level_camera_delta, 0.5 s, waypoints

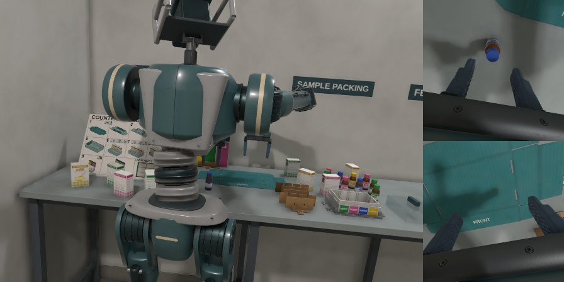R 243 352 1378, -1 100 0, 100 1 -8, 98. L 21 352 1206, 1 100 -2, 100 -1 -8, 53. Base. Camera 482, 2 21 98, 100 -7 0

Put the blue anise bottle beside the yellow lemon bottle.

R500500500500500500500 L498527502501500501490 B500500500
